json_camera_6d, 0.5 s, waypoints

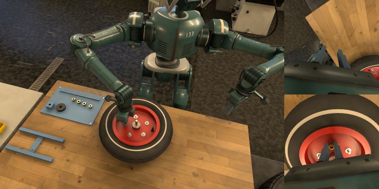R -82 133 952, -4 64 76, 22 -74 64, 16. L 407 64 890, -6 65 76, -82 40 -40, 39. Base. Camera 894, 5 -65 -76
{"right": {"position": [-0.082, 0.133, 0.952], "rotation": [-0.974, -0.198, 0.114, 0.224, -0.738, 0.636], "gripper": 0.016}, "left": {"position": [0.407, 0.064, 0.890], "rotation": [0.563, 0.652, -0.508, -0.824, 0.398, -0.403], "gripper": 0.039}, "base": [0.000, 0.000, 0.000]}

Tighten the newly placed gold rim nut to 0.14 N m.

{"right": {"position": [-0.082, 0.133, 0.952], "rotation": [-0.657, 0.559, -0.505, -0.752, -0.522, 0.401], "gripper": 0.031}, "left": {"position": [0.407, 0.064, 0.890], "rotation": [0.563, 0.652, -0.508, -0.824, 0.398, -0.404], "gripper": 0.039}, "base": [0.000, 0.000, 0.000]}
